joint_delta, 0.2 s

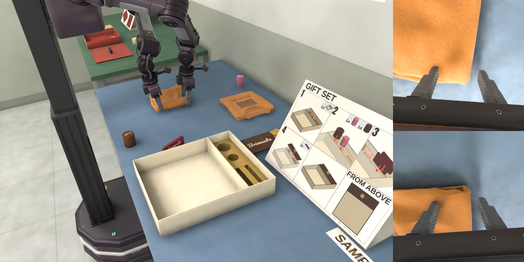R joints 71 23 -116 80 -53 -4 -30, 419 -98 35, -11 9 -99, -7 -99 -9, 62. L joints 62 -13 -118 77 -69 -31 1, 289 -89 35, 16 9 -98, -6 -99 -10, 62. Torso joints 902. Base. Camera 9 -1388 706, 27 80 -54, 92 -38 -9

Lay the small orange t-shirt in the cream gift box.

R491494497485508500494500 L491498492484515499488500 B500500500
